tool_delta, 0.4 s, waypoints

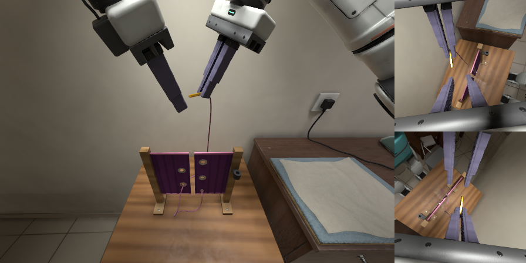R 19 110 329, -40 92 4, -48 -25 84, 5. L -45 110 273, 26 89 36, 48 21 -85, 32. Base. Head 0 35. Camera 1374, 0 58 82, 100 0 0

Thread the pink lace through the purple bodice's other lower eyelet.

R458481579525513456495 L470554575505493447500 B500500500
